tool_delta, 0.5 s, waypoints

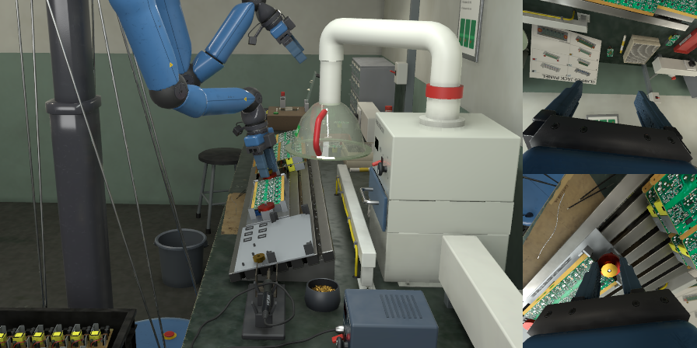R 22 512 1797, 26 97 -1, 53 -13 83, 36. L 122 180 1979, 65 75 14, -2 -16 99, 94. Base. Camera 608, 0 28 96, 100 0 0

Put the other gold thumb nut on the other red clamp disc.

R494489464500499498500 L500500500 B500500500
